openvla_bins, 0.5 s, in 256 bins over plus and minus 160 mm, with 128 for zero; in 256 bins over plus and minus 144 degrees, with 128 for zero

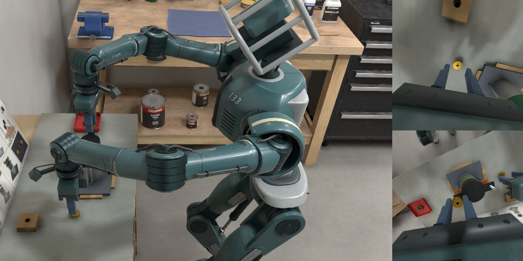R -311 -17 1275, -7 79 61, -6 61 -79, 25. L -342 205 1203, -8 78 62, -9 -62 78, 38. Base. Camera 988, 7 -79 -61

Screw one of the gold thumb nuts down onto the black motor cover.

128 133 132 128 128 128 47 128 128 128 128 128 128 87 128 128 128
